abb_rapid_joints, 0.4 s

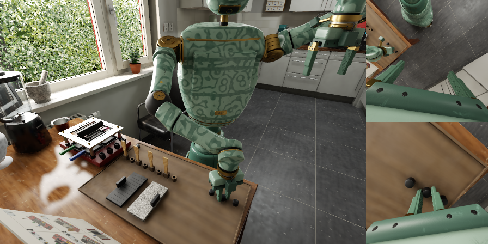R joints 71 15 -96 70 94 -83 75, 494 -76 23, 0 0 -100, -16 99 0, 22. L joints 141 49 -111 110 159 -115 95, 404 233 454, 0 0 -100, 0 100 0, 110. Torso joints 355. Base. Camera 925 -272 595, -87 9 -49, 11 99 0
T_ROB_R: MoveAbsJ [70.5,14.8,-96.4,69.8,93.7,-83.0,74.9], vmax, fine, tool0;
T_ROB_R: g_MoveTo 21.9;
T_ROB_L: MoveAbsJ [141.3,48.8,-111.4,109.9,159.4,-114.6,94.6], vmax, fine, tool0;
T_ROB_L: g_MoveTo 110.0;
Set_torso [355.2];
Set_base [0.0,0.0,0.0];

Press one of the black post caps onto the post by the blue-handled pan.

T_ROB_R: MoveAbsJ [71.3,15.4,-96.3,71.3,94.4,-83.9,75.9], vmax, fine, tool0;
T_ROB_R: g_MoveTo 0.0;
